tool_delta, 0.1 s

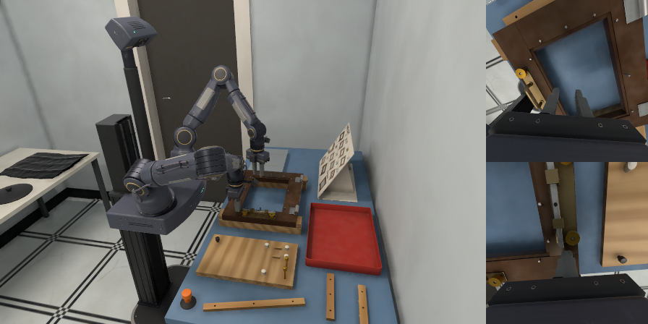R -67 813 1165, 0 100 0, -24 0 -97, 0. L 35 754 1378, 0 100 0, 75 0 -66, 31. Base. Camera 907, -2 45 89, 100 5 0

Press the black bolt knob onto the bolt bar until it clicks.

R486539495500500507532 L531483501500500490500 B500500500
